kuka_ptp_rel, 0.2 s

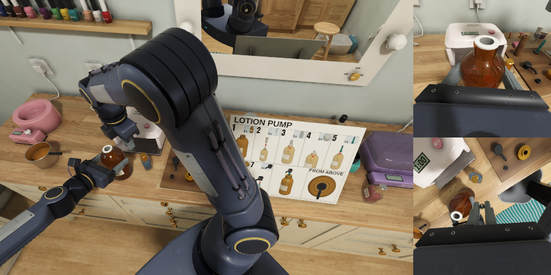R joints -45 38 -42 93 5 60 87, 476 -121 215, 0 0 -100, -98 -18 0, 11. L joints 33 81 53 99 0 -1 -95, 549 -68 103, 40 -85 -33, -91 -42 0, 78. Torso joints 583. Base. Head -42 53. Camera 29 -49 749, 45 -41 -80, -67 -74 0

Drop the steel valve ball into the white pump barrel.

R: PTP_REL {A1 2.16, A2 6.39, A3 2.27, A4 -9.11, A5 2.33, A6 3.16, A7 1.35}
R: GRIP(7.8)
L: GRIP(72.0)
